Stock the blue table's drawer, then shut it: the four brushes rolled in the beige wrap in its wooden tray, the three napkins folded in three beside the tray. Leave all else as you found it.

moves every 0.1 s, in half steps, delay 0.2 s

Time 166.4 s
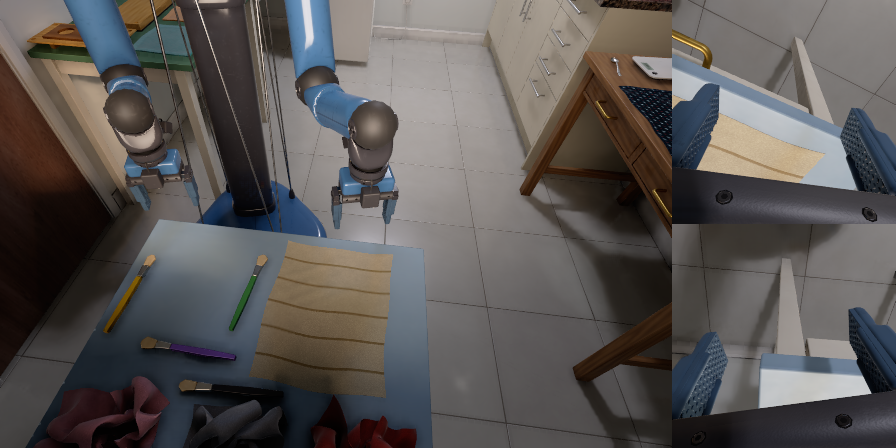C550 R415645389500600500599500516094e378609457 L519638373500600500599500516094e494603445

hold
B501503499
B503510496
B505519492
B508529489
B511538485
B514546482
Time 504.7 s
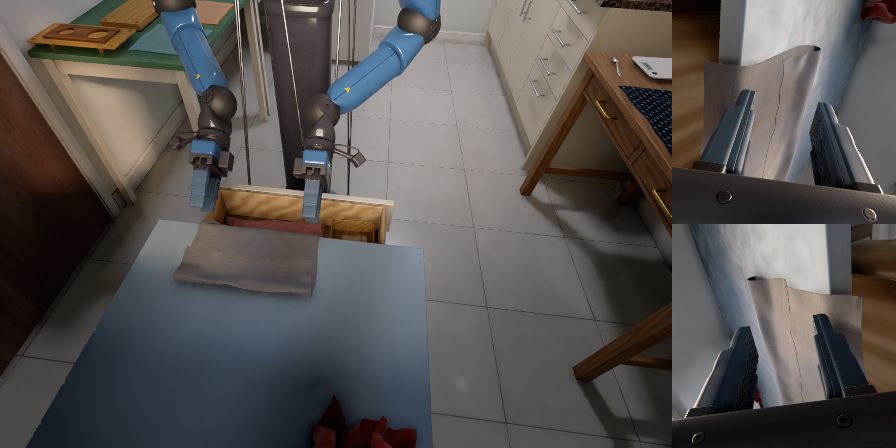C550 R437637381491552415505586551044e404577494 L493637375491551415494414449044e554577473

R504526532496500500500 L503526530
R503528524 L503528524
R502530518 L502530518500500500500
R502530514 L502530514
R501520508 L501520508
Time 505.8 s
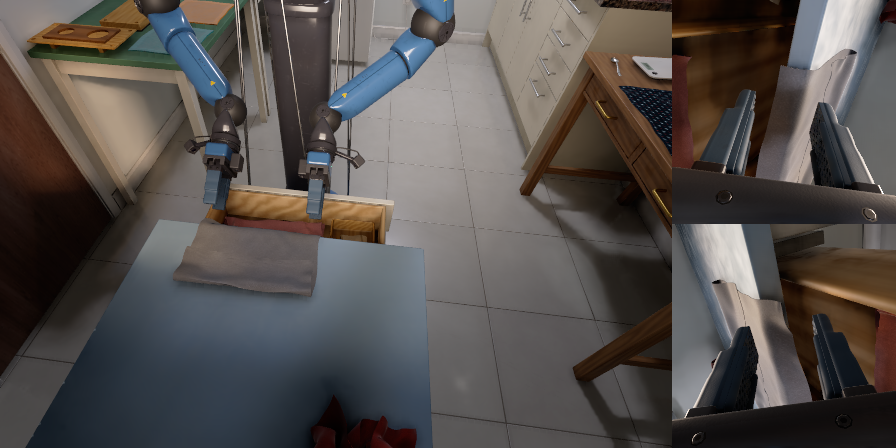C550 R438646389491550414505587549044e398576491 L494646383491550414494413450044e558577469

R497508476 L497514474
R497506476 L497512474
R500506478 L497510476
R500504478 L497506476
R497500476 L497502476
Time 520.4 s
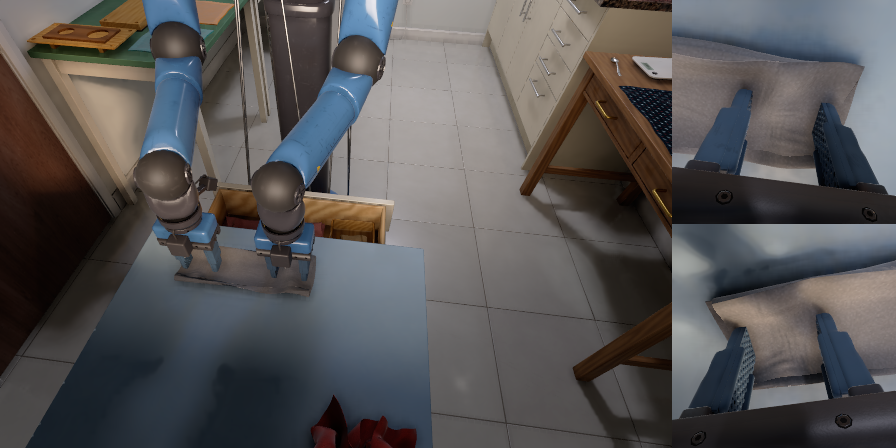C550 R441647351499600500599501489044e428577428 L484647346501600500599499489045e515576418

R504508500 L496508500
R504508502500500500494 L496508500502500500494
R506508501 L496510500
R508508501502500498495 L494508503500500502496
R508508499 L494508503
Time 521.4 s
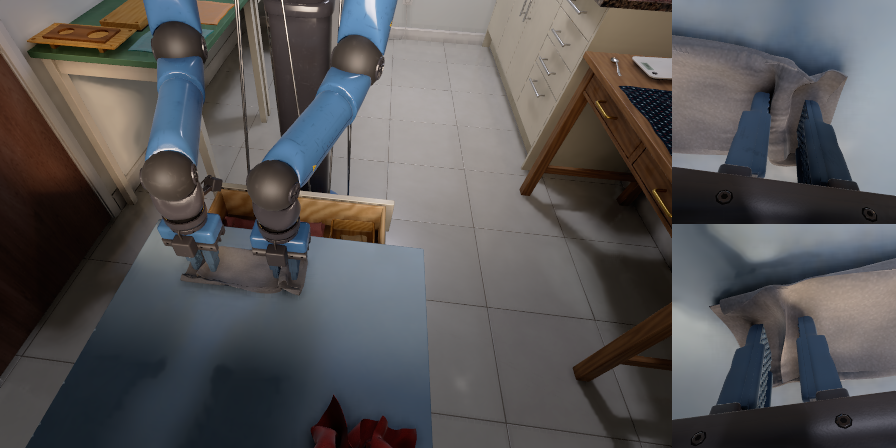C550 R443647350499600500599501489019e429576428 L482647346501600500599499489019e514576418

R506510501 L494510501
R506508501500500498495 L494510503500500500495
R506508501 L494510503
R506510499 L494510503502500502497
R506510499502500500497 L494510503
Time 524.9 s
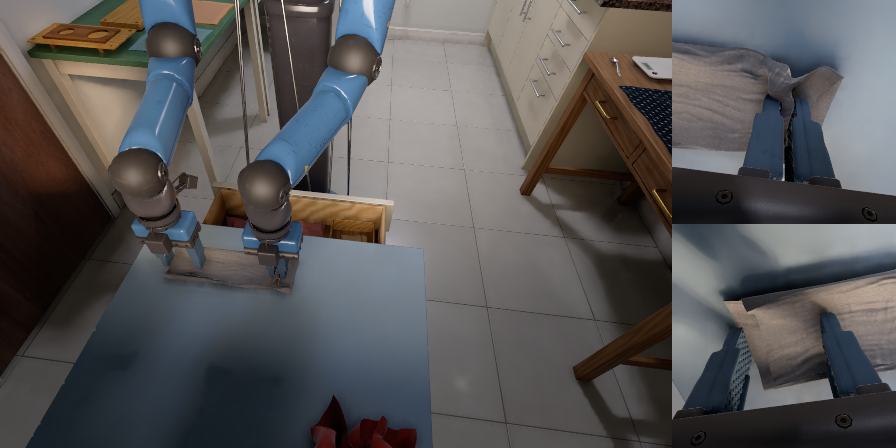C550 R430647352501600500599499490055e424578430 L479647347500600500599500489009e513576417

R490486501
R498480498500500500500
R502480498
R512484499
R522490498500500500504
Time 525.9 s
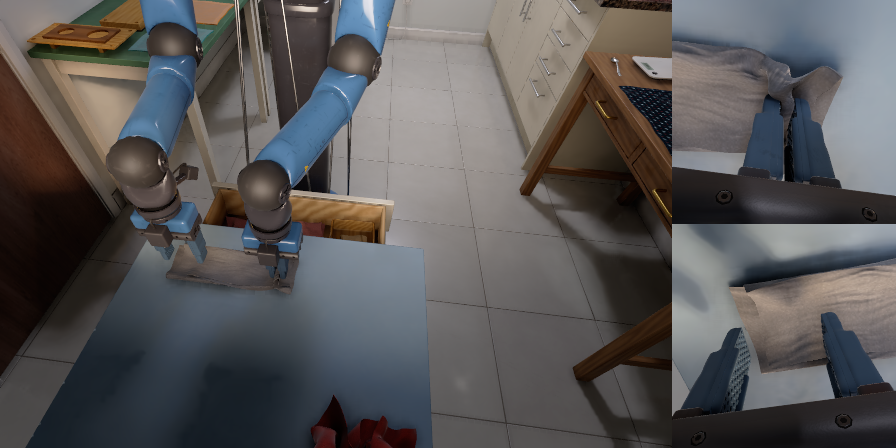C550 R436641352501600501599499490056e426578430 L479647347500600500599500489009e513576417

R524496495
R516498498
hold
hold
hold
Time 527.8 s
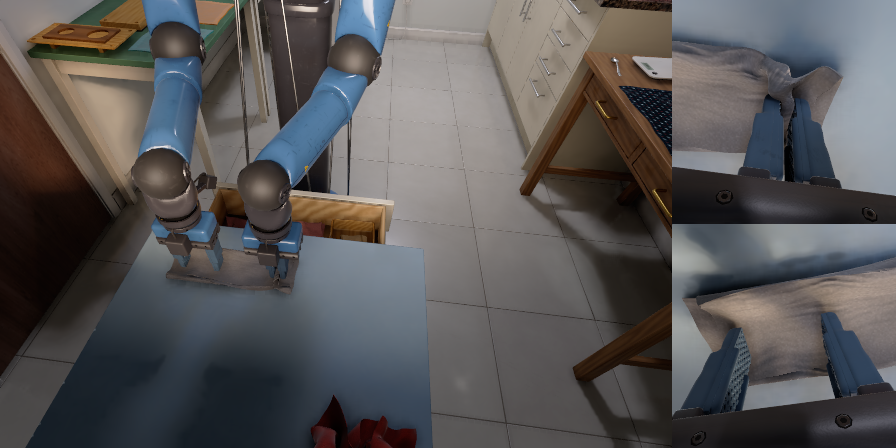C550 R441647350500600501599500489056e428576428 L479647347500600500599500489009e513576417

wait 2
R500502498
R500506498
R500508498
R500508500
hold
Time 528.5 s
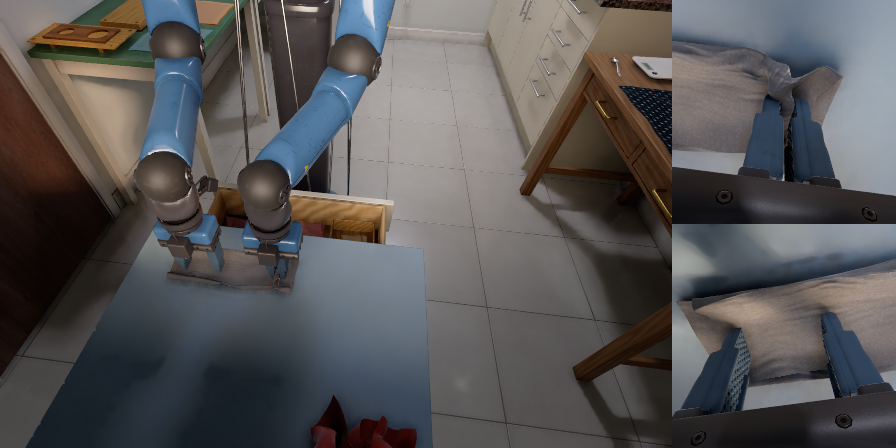C550 R441647350500600500599500489056e428576427 L479647347500600500599500489009e513576417

hold
R500508500500500500494
hold
hold
hold
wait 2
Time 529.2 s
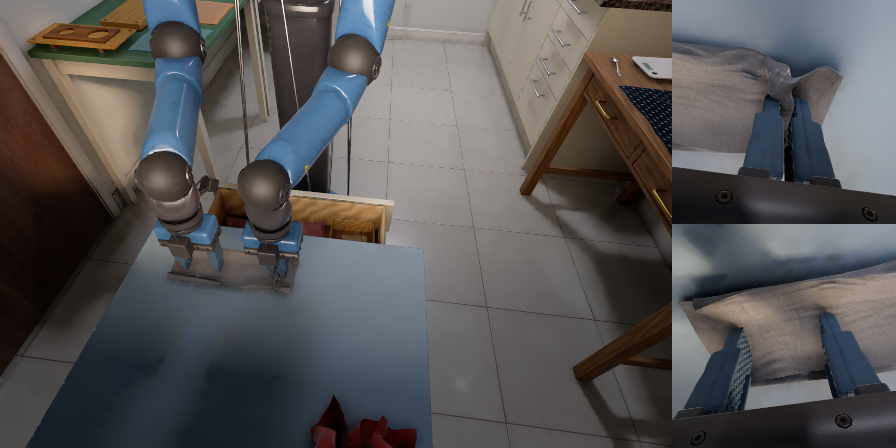C550 R441647350500600500599500489050e428576428 L479647347500600500599500489009e513576417

R500508500500500500494
R502508500
R504508500500500500495
R506508499
R506508499502500500494
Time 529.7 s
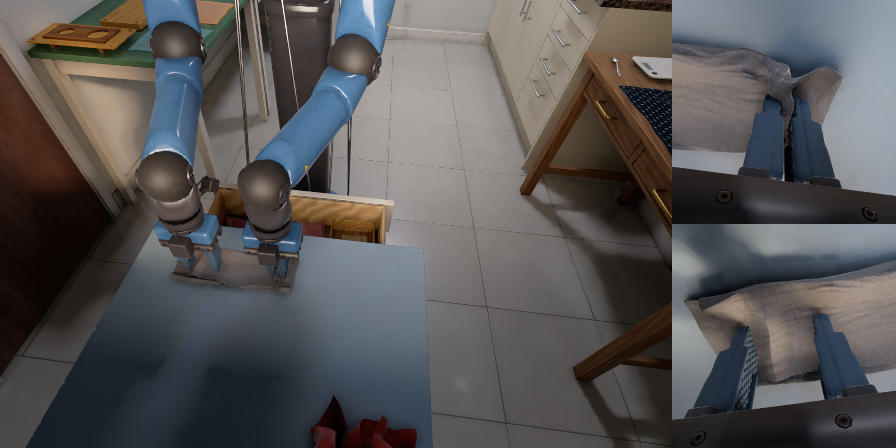C550 R442647350500600500599500489040e428576428 L479647347500600500599500489009e513576417

R506508501
R504510502500500500495
R504510502
R504508502502500500494
R506508501
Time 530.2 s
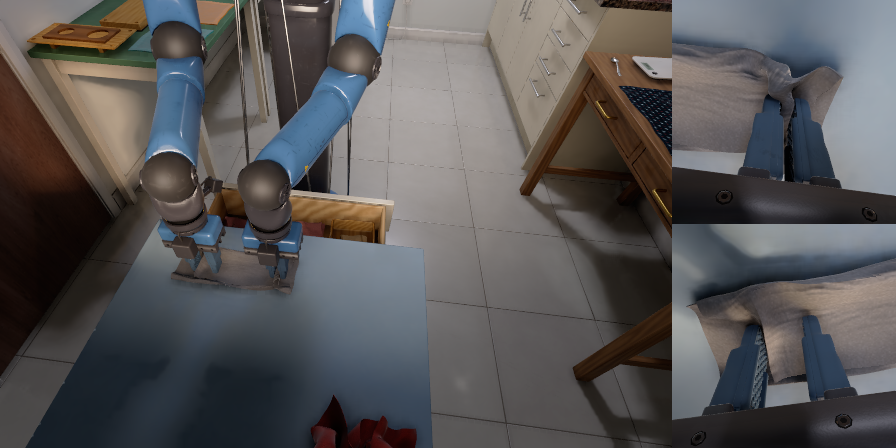C550 R443647350500600499599500489029e429576427 L479647347500600500599500489009e513576417

R504508502500500500495
R504508502
R506508501502500500494
R506508501
R506508501500500500496
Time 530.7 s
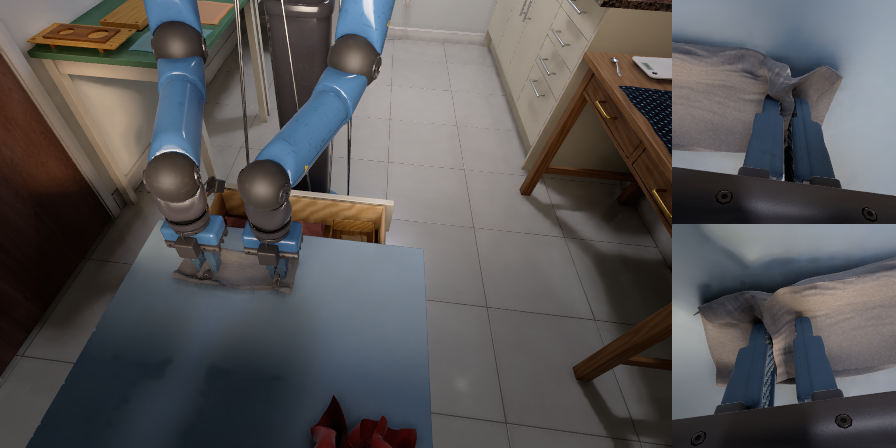C550 R445647349500600500599500489014e429576427 L479647347500600500599500489009e513576417

R506508501
R506508501502500500497
R506508501
R506508501502500500497
R506510501
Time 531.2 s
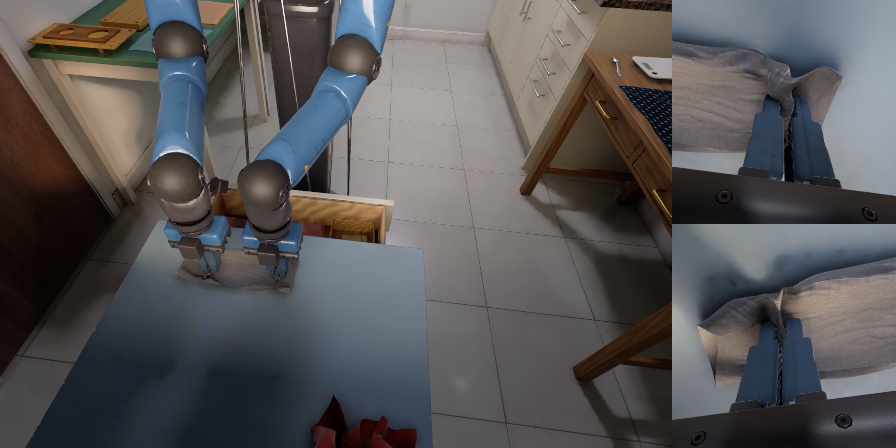C550 R446647349499600500599501489007e430576426 L479647347500600500599500489009e513576417

R504510502500500500500
hold
R502510500500500500497
hold
R500508502
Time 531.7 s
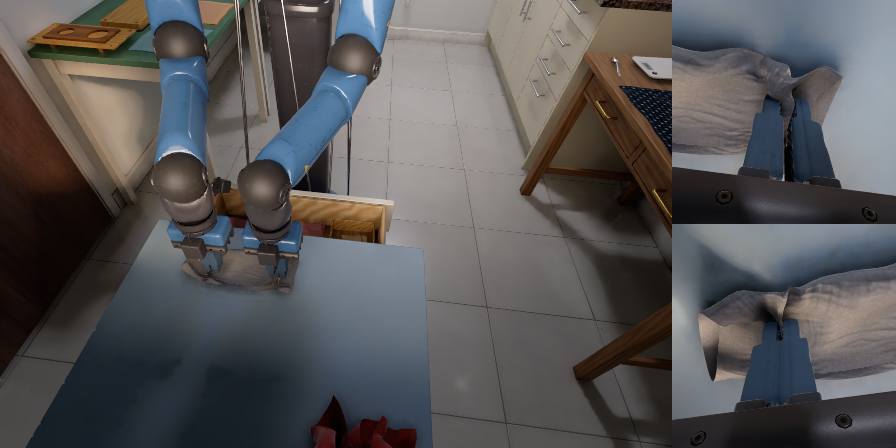C550 R447647349499600500599501489002e430575426 L479647347500600500599500489009e513576417

R500508502502500500504
hold
hold
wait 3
R500498502 L500498502500498500500
R500488502 L502488502
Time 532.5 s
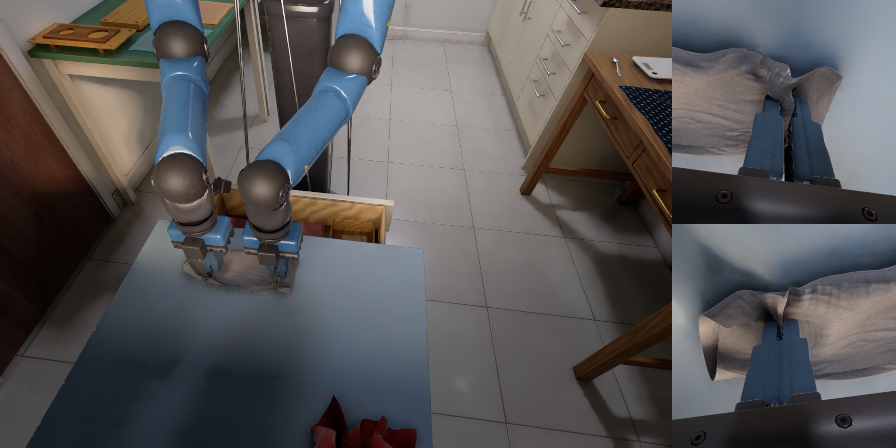C550 R447647349499600500599501489003e430575426 L479647347500600500599500489009e513576417

R500480500500500498500 L502480500500500500497
R498476500 L500476500
R498476502 L500476502502498500500
R500478502 L500478502
R500488502 L502486500
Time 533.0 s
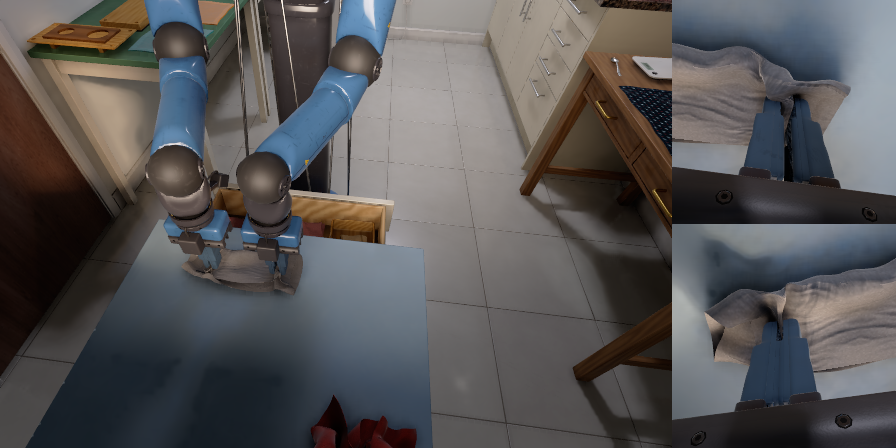C550 R447642349500600500599500489002e430576427 L479642347500600500599500490007e513576418

hold
hold
hold
R498498500
hold
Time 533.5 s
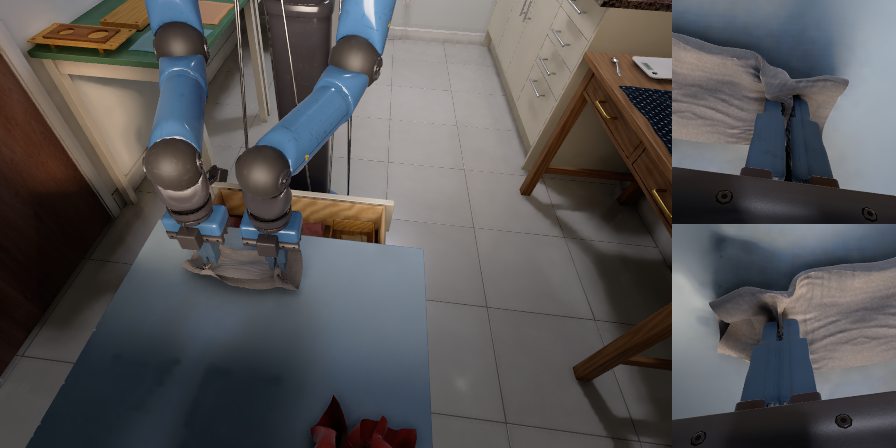C550 R447641349500600500599500489002e430576427 L479640347500600501600500490007e514576418

hold
hold
R500492500 L500490502
R500482502 L500480502498500500500
R500476502 L500476502
R500478502 L500478504
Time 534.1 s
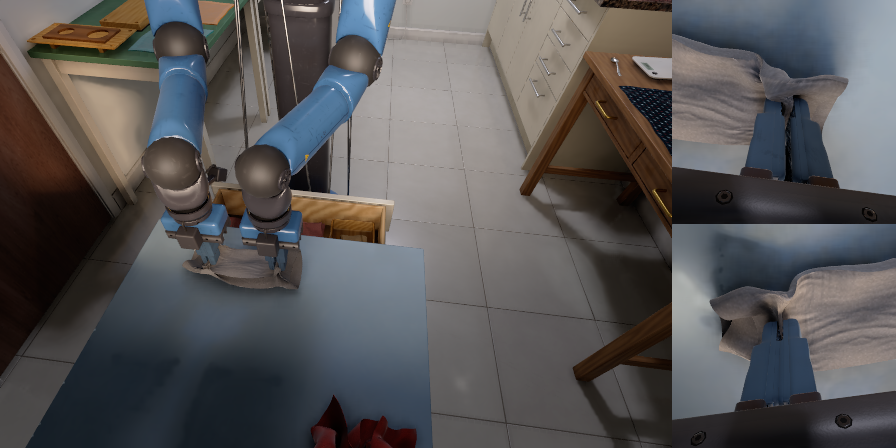C550 R447639349500600500599500489002e430576428 L479639347500600501600500490007e514576419

R500486502 L500486502
hold
hold
R500500502 L500500502
R502496516 L500496516500502500500
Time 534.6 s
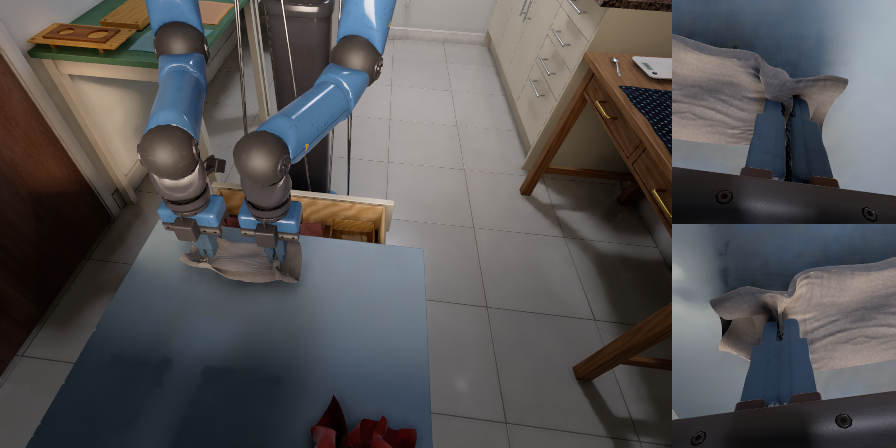C550 R447635350500600500599500489002e430576428 L479635347500600500600500490007e514577419

R502494532 L502494532
R502492540 L502492540
R503492542 L502492540
R502492540 L504494540
R502494538500498502500 L504494538
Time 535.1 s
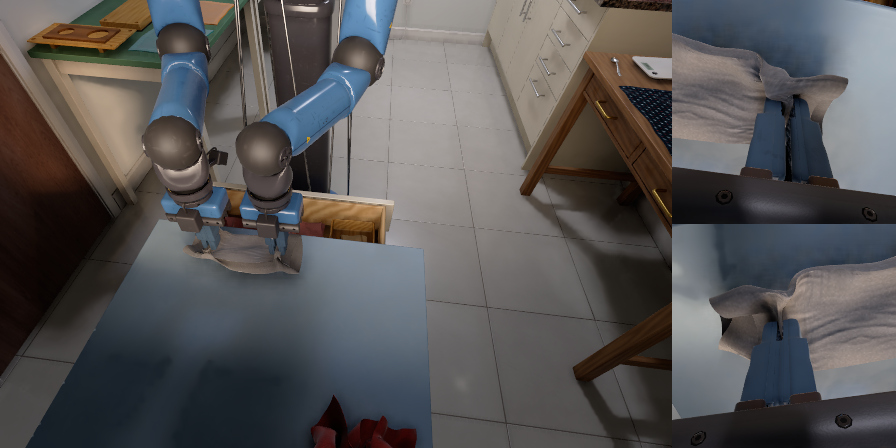C550 R448634358500600500599500489002e429579435 L479634355500600500599500489007e516579426

R502494538 L502494536
R502496538 L502496536
R502498538 L502498538
R502500538 L502500538
R500502536 L502502538
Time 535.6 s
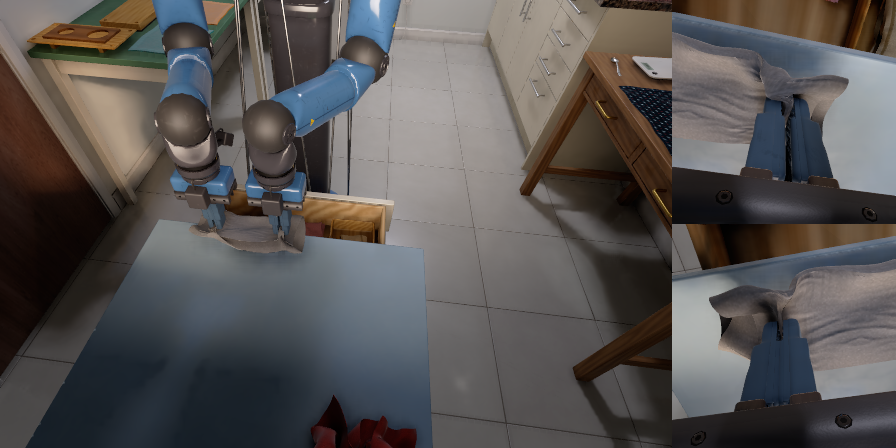C550 R448633367499600500600501490002e427582445 L480633364500600500599500489007e520582435

R500502536 L502502536
R502502536 L500502534
R502504536 L502504536
R502504536 L502504536
R502502536 L502504536
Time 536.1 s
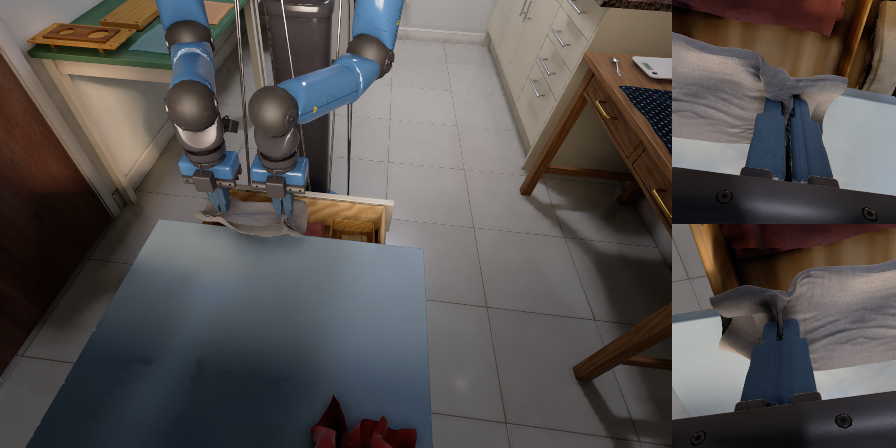C550 R449633377499600500600501490002e425583454 L480633374500600500599500489007e524583442

R502506534 L502504536
R500510532 L502508532
R499514528 L499516526
R498520522 L498522522
R500528518 L500526520
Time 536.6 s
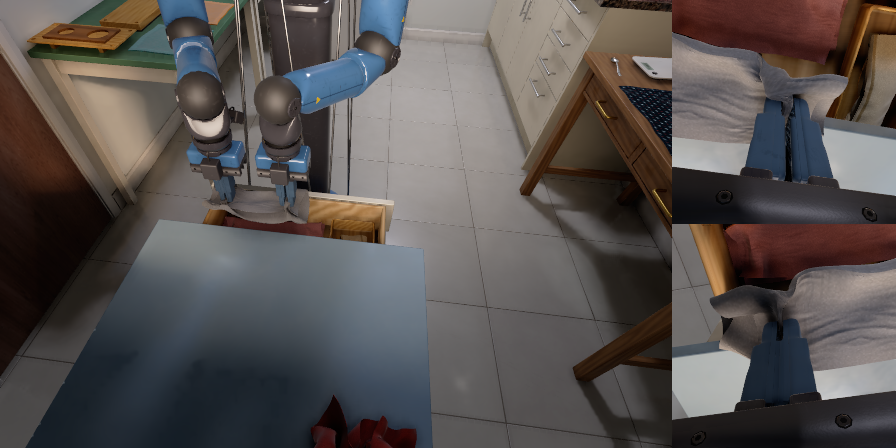C550 R449636387499600500600501490002e422584462 L481636384500600500599500489007e528584449

R500530518 L500530518
R500530516 L500530518
R498532516 L500532514
R499534510 L499534510
R501536506 L499536506
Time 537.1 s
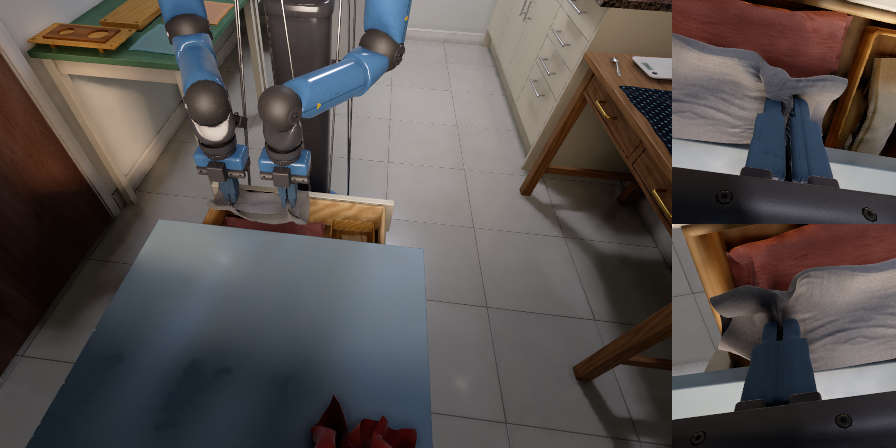C550 R449643392499600500600501490002e421584467 L481643389500600500599500489007e530584452

R500538504 L500538504
R498540502 L500540502
R500540500 L500540502
R500540500 L500540500
R500538500 L500538500
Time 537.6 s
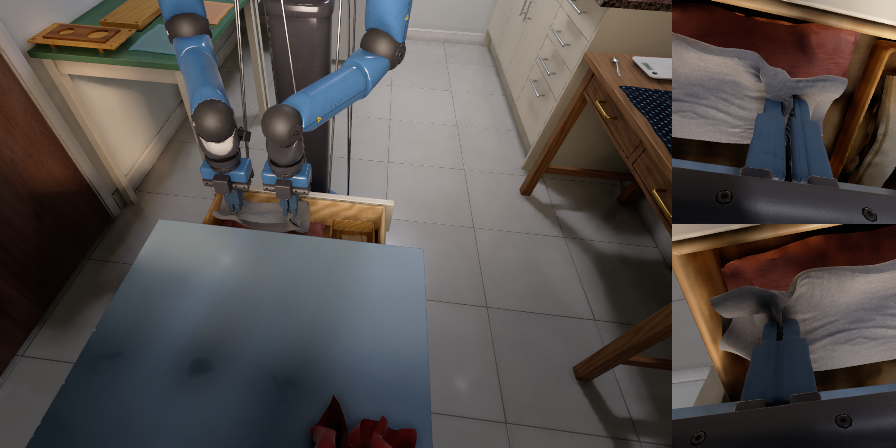C550 R449655393499600500600501490002e421584467 L480655390500600500599500489007e530584452

R500538500 L500538500
R500536502 L502536500
R502534502 L504534502
R506530503 L506530503
R509526505 L509528505500500498500
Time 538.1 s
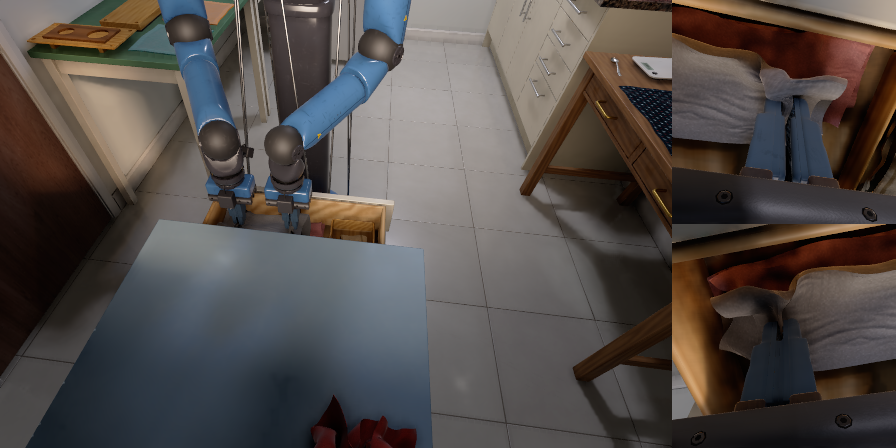C550 R449665393499600500600501490002e421584465 L481665390500600500599500489007e529584450

R511524505 L511524505
R513522505 L513520507
R513520505 L515520506
R511518505 L513520505
R507510505 L508512503
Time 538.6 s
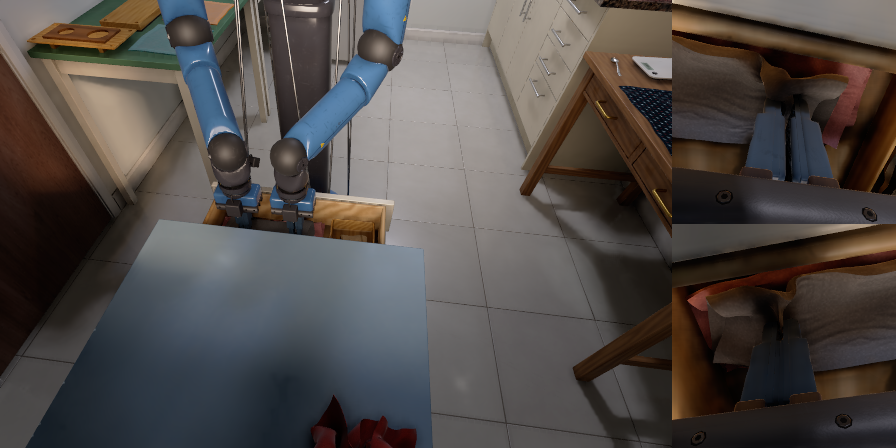C550 R452672395499600500600501490002e422584463 L483671392501600500599499489007e529584451

hold
R500500500
R500500500
hold
L500500500
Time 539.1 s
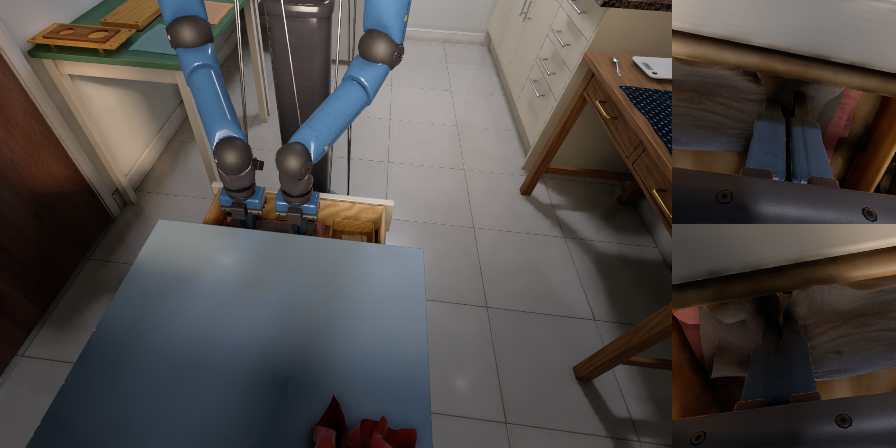C550 R453674395499600500600501490002e423584462 L485674392501600500599499489007e529584451

R500504500 L500502500
R500506500 L500504500
R500506500500502500500 L500506500
R498506500 L500506500
R498506500 L500506500
R500508500 L500506500500500502500
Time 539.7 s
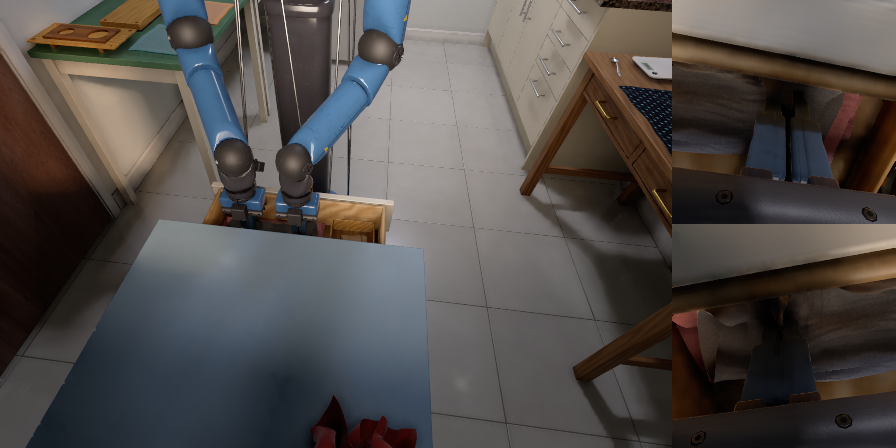C550 R453675395500600500599500489002e423584462 L485675392501600500599499489007e529584450

R500508500 L500506500
R500506500502500500500 L500506502
R500500500500500500500 L500500500
hold
hold
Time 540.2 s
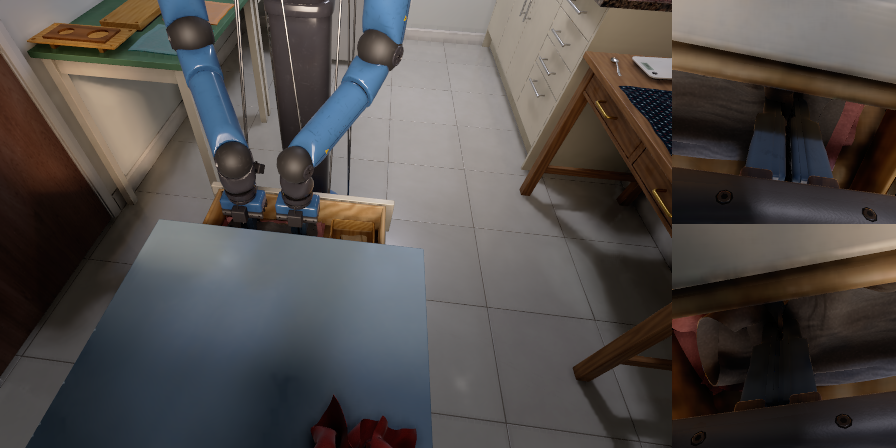C550 R453676395500600500599500489002e423584461 L485676392500600500599500489007e529584450

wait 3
R498500500500500500510 L500500500500500500504
R498500500500500500509
hold
R500500500500500500497
hold
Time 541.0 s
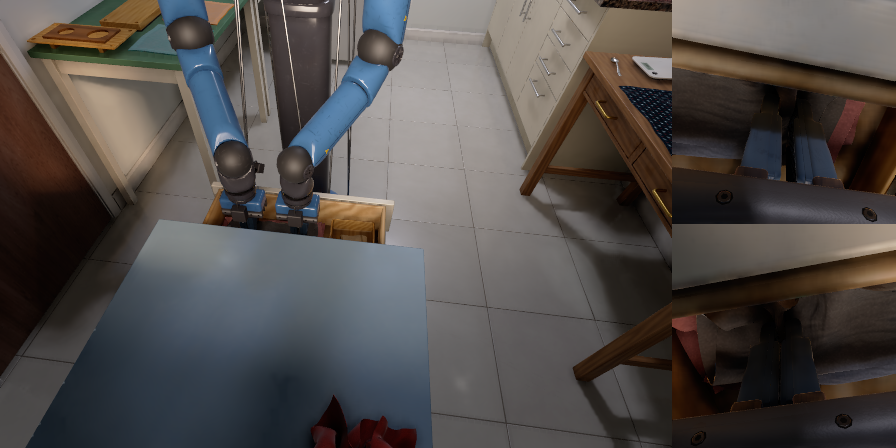C550 R453676395500600500599500489012e423584461 L485676392500600500599500489012e529584450

R500502500500500500503
R500502500500500500510 L500498502500500500506
R498500500 L502498500
R494500501500500500516 L506500499500500500506
R492502501 L506500499
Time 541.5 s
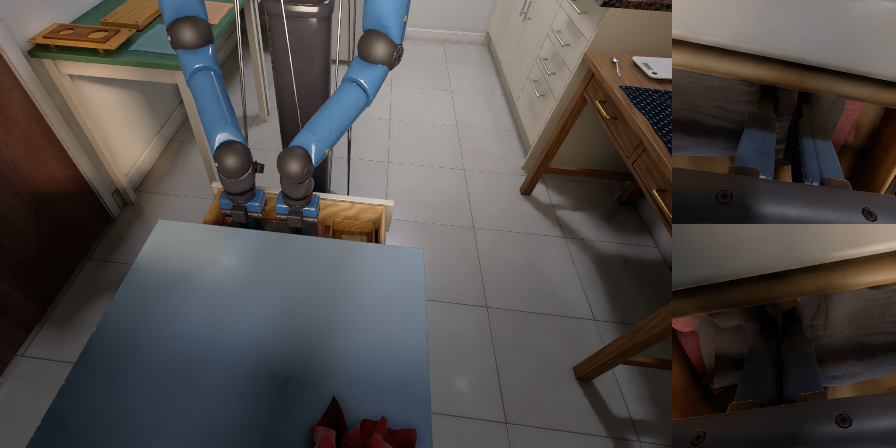C550 R453676395500600500599500489008e423584461 L485676392500600500599500489018e529584450

R494500501500500500511 L506500499500500500507
R494500501 L508500499
R492500501500500500507 L508500499500500500506
R492500501 L506500499
R492500503500500500506 L506498499500500500506
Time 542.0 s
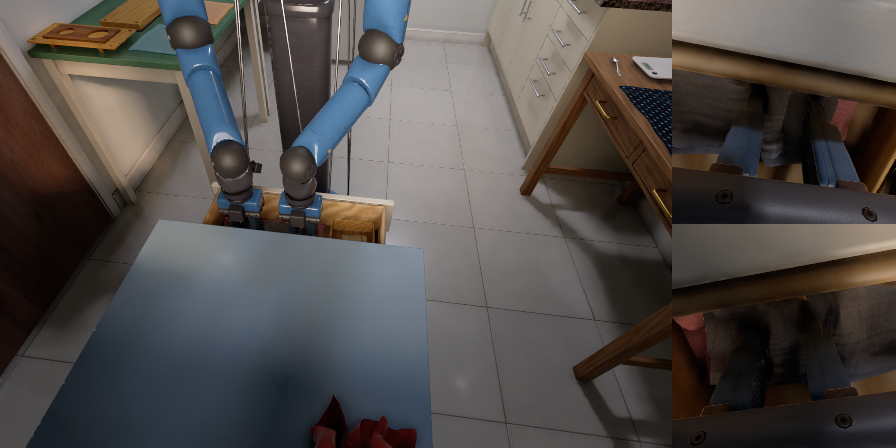C550 R451676395500600500599500490036e423584462 L487676392500600500599500489036e529584451

R492500503 L508498499
R492500501500500500506 L508500499500500500507
R492502501 L506500499
R494500501500500500507 L506500499500500498506
R492500501 L508500499
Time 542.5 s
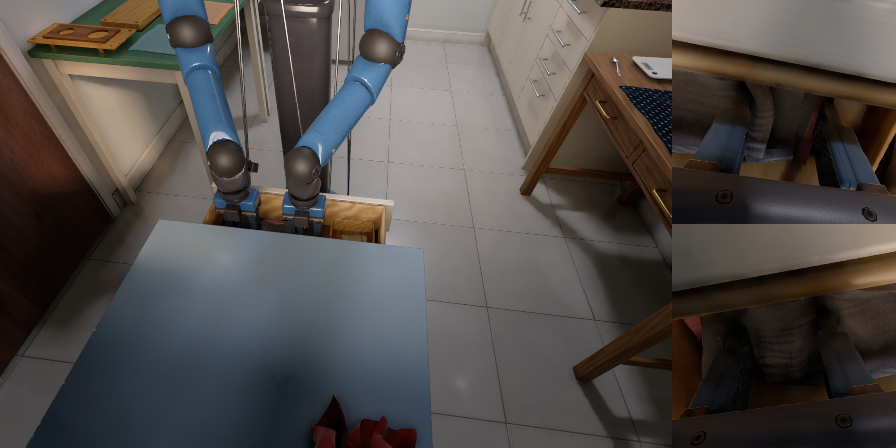C550 R449676396500600500599500490049e422584463 L489676392499600500599501489050e530584452

R492500501 L508500499500500500500
R492500501 L508500499
R492500501 L508500499
hold
hold
